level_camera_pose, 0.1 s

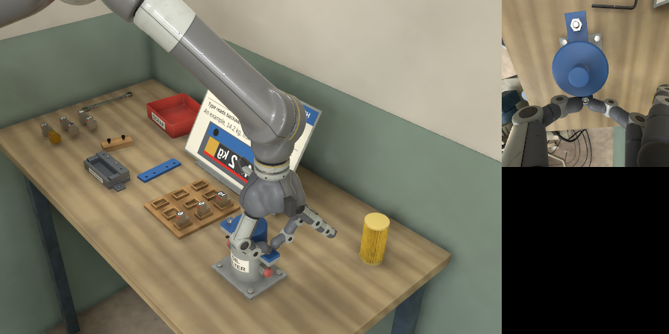R 35 715 791, 0 100 0, 85 0 53, 6, tips 0 -16 158, 30 122 160, 0 14 159, -30 121 161. Base. Camera 818, 0 56 83, 100 0 0
R509679448500600500585500553006t500500500i500500500m500500500r500500500 B500500500

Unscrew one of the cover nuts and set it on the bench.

R509679448500600500551500586000t500503498i500495504m500496498r500496503
